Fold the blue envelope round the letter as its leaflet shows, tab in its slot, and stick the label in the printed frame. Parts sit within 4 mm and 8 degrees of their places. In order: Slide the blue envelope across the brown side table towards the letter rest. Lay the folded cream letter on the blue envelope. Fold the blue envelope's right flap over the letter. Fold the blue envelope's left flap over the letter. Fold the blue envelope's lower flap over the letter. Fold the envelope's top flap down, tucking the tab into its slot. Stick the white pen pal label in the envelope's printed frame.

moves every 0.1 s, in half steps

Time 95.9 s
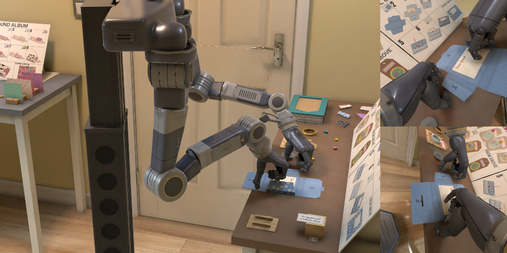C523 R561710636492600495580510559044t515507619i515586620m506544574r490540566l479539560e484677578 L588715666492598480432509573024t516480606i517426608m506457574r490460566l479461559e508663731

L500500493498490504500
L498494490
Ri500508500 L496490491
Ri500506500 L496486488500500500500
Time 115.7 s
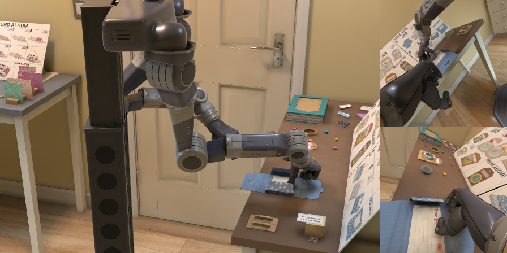C523 R586715647486597519567495574024t517520606i517574607m506544574r490540566l478539560e502672613 L531708673517597483430524567023t519479608i516424609m506457575r490460567l479461559e437656674

Rt497499502 Lt543467498i503455504m498471545r498493531l500501513
Lt547449484i505444494m497419544r494453553l493478540
Lt528439470i508456487m499398515r490408534l481435537
Lt502446466i508477487m501422487r490406501l479422514
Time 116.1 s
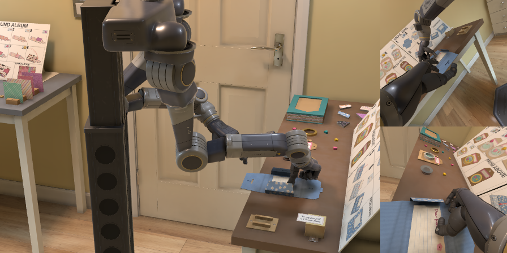C523 R586715647486597519567495574024t517520606i517574607m506544574r490540566l478539560e502672613 L531708673517597483430524567039t572422590i522365605m504370620r482395621l467422605e437656674

Rt497499502 Lt489465477i506489490r499444483l486441489
Lt491486490i503496496m500493494l496477487
Lt496501504i502505505m500523513r503508505l500495496
Rt497499502 Lt492511514i502516514m500580512r504551517l503518511
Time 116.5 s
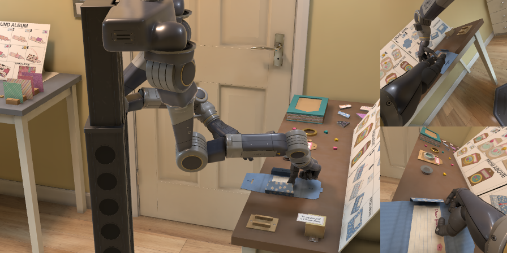C523 R586715647486597519567495574024t517520606i517574607m506544574r490540566l478539560e502672613 L531708673517597483430524567021t561401577i527363603m504367617r482368609l459383591e437656674

Rt497499503 Lt483517518i502522517m501603473r507593492l513563508
Lt475518515i501523515m501578445r507586453l518579476
Lt480513509r504547439l513557454
Lt489507503r501510460l508520460
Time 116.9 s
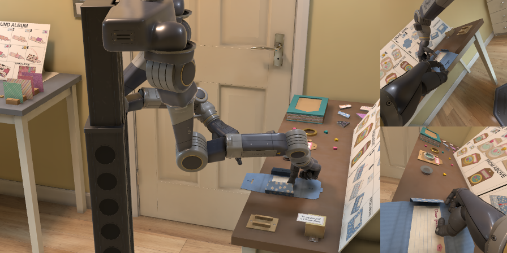C523 R586714647486597519567495574025t516519607i517574607m506544574r490540566l478539560e502672613 L531708673517597483430524567000t535420595i529387620m505461571r490463566l477464566e437656674

Lt496502499i500504502m500500493l503501484
Lt499502500m500499494r500500496l501499495
L499506496t499501499l501500498
L500518490m500499497l501500498
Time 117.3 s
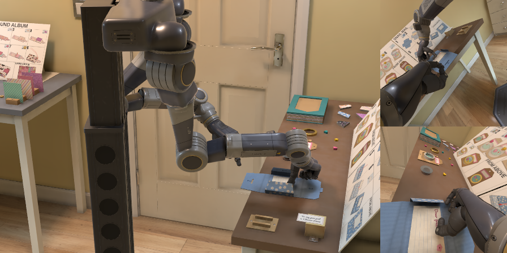C523 R586714647486597519567495574025t516519607i517574607m506544574r490540566l478539560e502672613 L531709673517597483430524567000t533422594i529390622m505460564r490462558l478463557e437656674

L502528482l500500498
Rt498500502 L502536479502500499500
L502538482
L505534489l500499499
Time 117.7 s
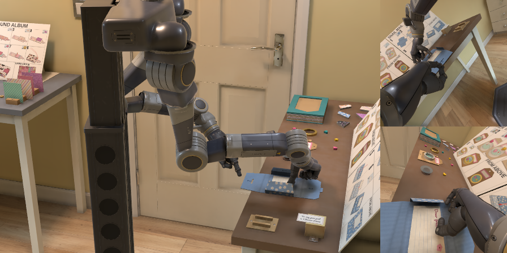C523 R586714647486597519567495574024t516520607i517574607m506544574r490540566l478539560e502672613 L532717669517597484430524567000t532422594i529390622m505460564r490462558l478463555e437656674

L510522493
Rt499500501 L514510495
L514498495
L510488498
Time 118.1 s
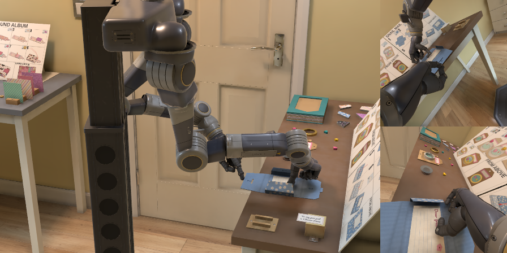C523 R586715647486597519567495574024t517520606i517574607m506544574r490540566l478539560e502672613 L534718668517597483430524567000t532422594i529391622m505460564r490462558l478462554e439658675

Rt499500502 L509478499
L508470497
L508468497i499498499
Rt500500502 L510468498500498500500
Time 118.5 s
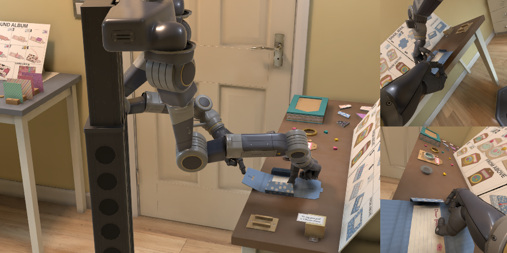C523 R586715647486597519567495574024t517520606i517574607m506544574r490540566l478539560e502672613 L536712667517597484430524567000t532422594i529392622m505460564r490462558l478462554e439658675

L515468497i499497498
L519470496
Rt500499502 L521472495i499496499
L523474494i499498499
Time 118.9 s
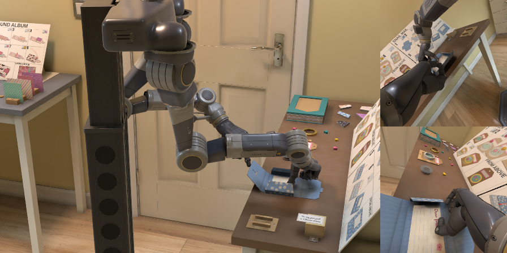C523 R586715647486597519567495574024t517520606i517574607m506544574r490540566l478539560e502672613 L540705666518597484430524567000t532422594i529390621m505460564r490462558l478462554e441660676

L526480492i499498500
L529488492
L529492492
L529494492
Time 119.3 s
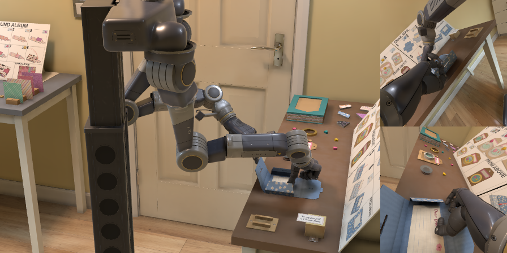C523 R586715647486597519567495574024t518520606i517574607m506544574r490540566l478539560e502672613 L546702665518597484430524567000t532422594i529389621m505460564r490462558l478462554e446664678

L529496492i499499499
L529498492
L529500492
L527504490
